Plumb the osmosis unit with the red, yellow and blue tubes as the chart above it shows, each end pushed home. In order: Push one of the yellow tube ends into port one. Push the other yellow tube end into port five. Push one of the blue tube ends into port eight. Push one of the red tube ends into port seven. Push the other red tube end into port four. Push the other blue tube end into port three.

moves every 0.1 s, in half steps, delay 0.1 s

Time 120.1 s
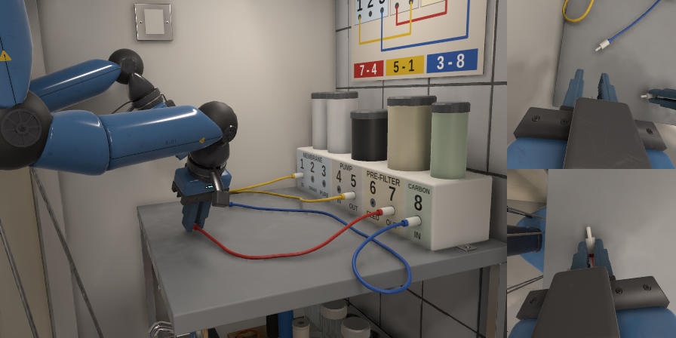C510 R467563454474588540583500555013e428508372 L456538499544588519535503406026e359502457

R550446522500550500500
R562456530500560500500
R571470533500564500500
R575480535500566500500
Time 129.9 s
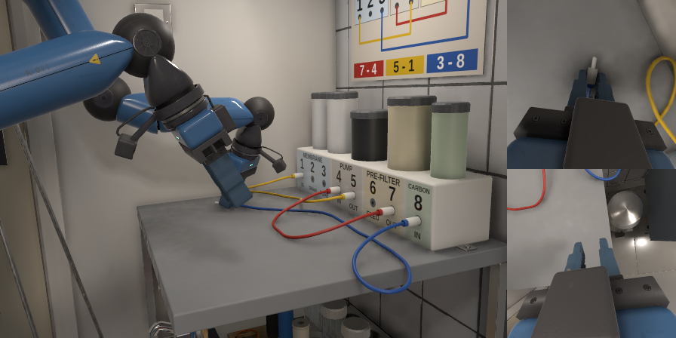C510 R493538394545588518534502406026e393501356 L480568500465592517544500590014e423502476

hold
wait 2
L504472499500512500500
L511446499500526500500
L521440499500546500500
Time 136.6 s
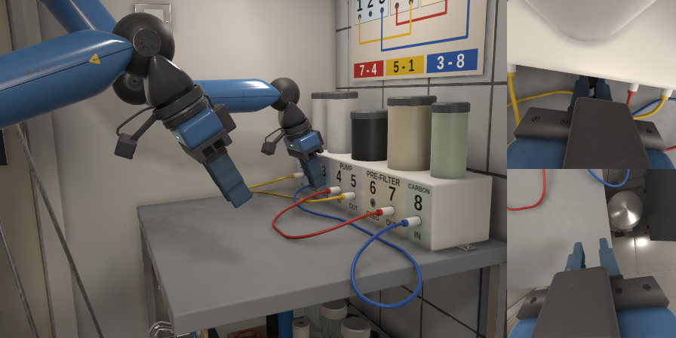C510 R493538394545588518534502406026e393501356 L536559502534593512533500406013e438494480

L500500500500500500513
hold
hold
hold
hold
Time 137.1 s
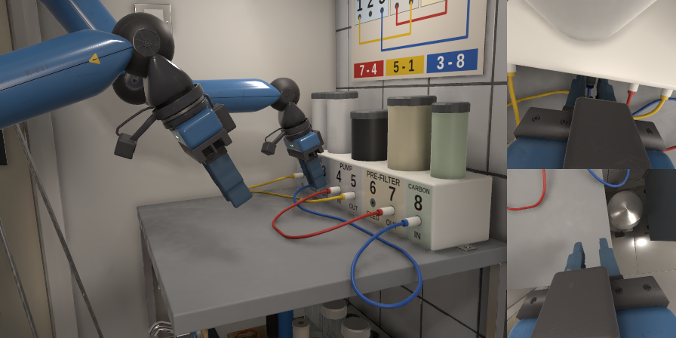C510 R493538394545588518534502406026e393501356 L536559502534593512533500406026e438494480

hold
L494494500
L472472497
L445450495501500498500
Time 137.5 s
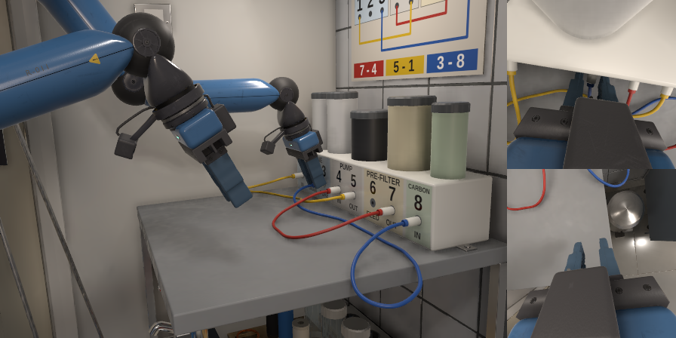C510 R493538394545588518534502406026e393501356 L534558502534593512533500406026e437495480

L415446496503500497500
L392452497504498495500
L380462495504498495500
L377470496503500497500
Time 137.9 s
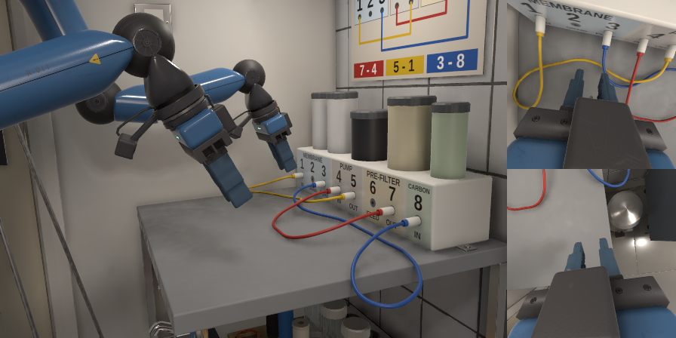C510 R493538394545588518534502406026e393501356 L515547501537592514534501406026e419503477

L377476496503500497500
L375480496503500497500
L375482497504498495500
L375484497504498495500
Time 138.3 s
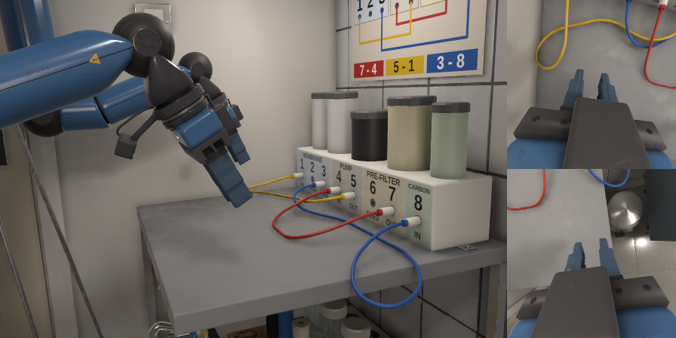C510 R493538394545588518534502406026e393501356 L488541500540590516534502406026e393508471

L379486497503500497500
L387488497503500497500
L410492498503498497500
L437494499
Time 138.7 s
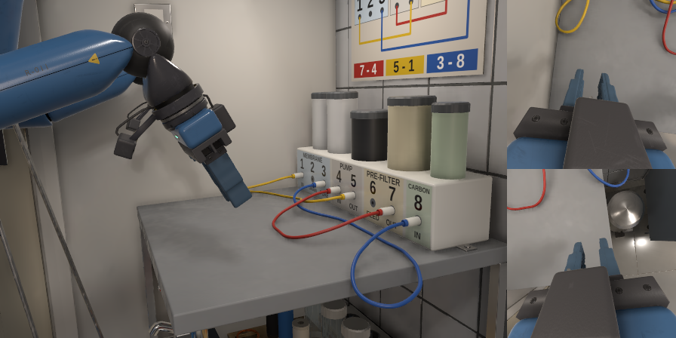C510 R493538394545587518534502406026e393501356 L462538500543588518534503406026e367505462

L469498498
L492500499500500500500
hold
hold
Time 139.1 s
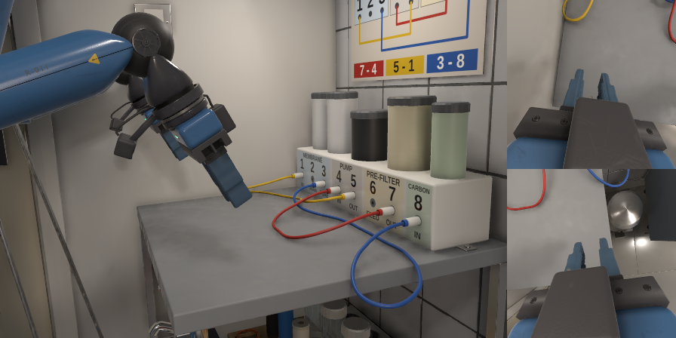C510 R493538394545588518534502406026e393501356 L456538499544588519535503406026e359502457

hold
hold
hold
L500500500
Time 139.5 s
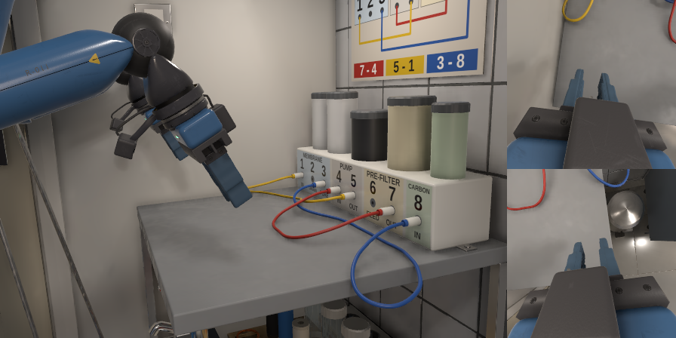C510 R493538394545587518534502406026e393501356 L456538499544588519535503406026e359502457

hold
hold
hold
hold
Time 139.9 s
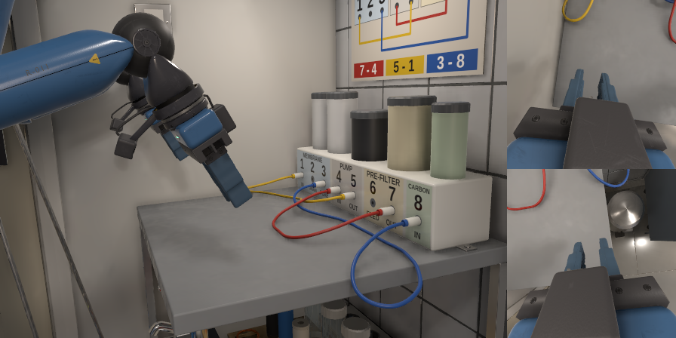C510 R493538394545588518534502406026e393501356 L456538499544588519535503406026e359502457

hold
hold
hold
hold
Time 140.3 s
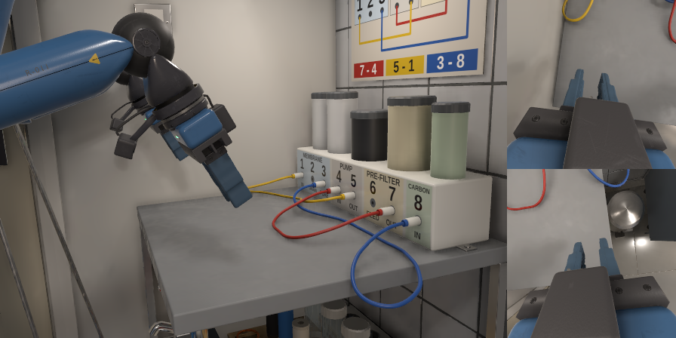C510 R493538394545587518534502406026e393501356 L456538499544588519535503406026e359502457

done
